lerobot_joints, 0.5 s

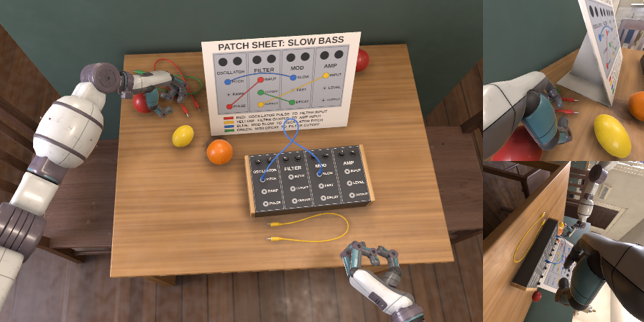R joints 48 49 -2 99 102 -53 -126, 806 -385 169, 93 16 -34, -17 98 0, 12, tips 24 36 134, 26 81 136, 9 54 92. L joints 88 24 -26 43 72 -65 -11, 994 268 24, -12 -51 -85, -97 23 1, 12, tips 24 -36 133, 26 -80 135, 9 -55 93. Torso joints 369. Base. Camera 535 -169 1154, 32 15 -94, 42 -91 0
{"right_j1.pos": 48.3, "right_j2.pos": 49.3, "right_j3.pos": -2.3, "right_j4.pos": 99.3, "right_j5.pos": 101.9, "right_j6.pos": -53.2, "right_j7.pos": -125.8, "right_grip.pos": 10, "right_thumb_x.pos": 23.7, "right_thumb_y.pos": 35.6, "right_thumb_z.pos": 133.5, "right_index_x.pos": 26.0, "right_index_y.pos": 81.1, "right_index_z.pos": 135.6, "right_middle_x.pos": 8.9, "right_middle_y.pos": 54.2, "right_middle_z.pos": 92.3, "left_j1.pos": 88.1, "left_j2.pos": 23.9, "left_j3.pos": -25.7, "left_j4.pos": 42.8, "left_j5.pos": 72.1, "left_j6.pos": -65.1, "left_j7.pos": -11.2, "left_grip.pos": 10, "left_thumb_x.pos": 24.3, "left_thumb_y.pos": -35.6, "left_thumb_z.pos": 132.8, "left_index_x.pos": 26.1, "left_index_y.pos": -80.4, "left_index_z.pos": 135.4, "left_middle_x.pos": 8.6, "left_middle_y.pos": -54.7, "left_middle_z.pos": 93.1, "t1.pos": 369.3, "forward.pos": 0.0, "left.pos": 0.0, "turn_left.pos": 0.0}

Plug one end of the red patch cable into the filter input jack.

{"right_j1.pos": 48.3, "right_j2.pos": 49.2, "right_j3.pos": -2.3, "right_j4.pos": 99.3, "right_j5.pos": 102.0, "right_j6.pos": -53.3, "right_j7.pos": -125.9, "right_grip.pos": 10, "right_thumb_x.pos": 23.9, "right_thumb_y.pos": 36.0, "right_thumb_z.pos": 133.8, "right_index_x.pos": 26.1, "right_index_y.pos": 80.7, "right_index_z.pos": 135.6, "right_middle_x.pos": 8.9, "right_middle_y.pos": 54.6, "right_middle_z.pos": 91.8, "left_j1.pos": 88.0, "left_j2.pos": 23.4, "left_j3.pos": -25.9, "left_j4.pos": 42.3, "left_j5.pos": 71.5, "left_j6.pos": -64.0, "left_j7.pos": -11.4, "left_grip.pos": 10, "left_thumb_x.pos": 24.5, "left_thumb_y.pos": -35.0, "left_thumb_z.pos": 132.6, "left_index_x.pos": 26.2, "left_index_y.pos": -80.7, "left_index_z.pos": 135.6, "left_middle_x.pos": 7.8, "left_middle_y.pos": -54.7, "left_middle_z.pos": 92.7, "t1.pos": 369.4, "forward.pos": 0.0, "left.pos": 0.2, "turn_left.pos": 0.0}
